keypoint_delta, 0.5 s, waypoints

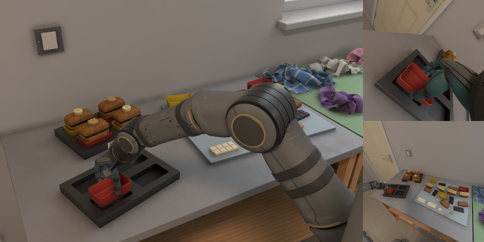R -176 626 745, 0 100 -1, -71 1 70, 52, tips 13 7 105, 18 72 105, 4 72 105. Base. Camera 693, 0 51 86, 100 -1 0

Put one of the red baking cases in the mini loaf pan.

R500525500489500512510499491t500501500i500499500m500498500
